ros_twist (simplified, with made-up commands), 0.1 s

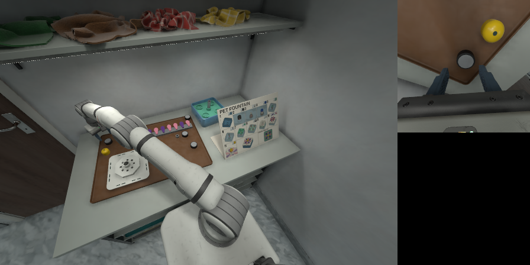R 736 414 74, 14 9 -99, -53 85 0, 57. Base. Camera -4 118 706, 61 -28 -74, -41 -91 0

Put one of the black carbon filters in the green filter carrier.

twist: {linear: {x: -0.008, y: 0.013, z: -0.043}, angular: {x: 0.00, y: 0.00, z: 0.00}}
gripper: {position: 0.057}
cmd_vel: {linear: {x: 0.000, y: 0.000}, angular: {z: 0.00}}
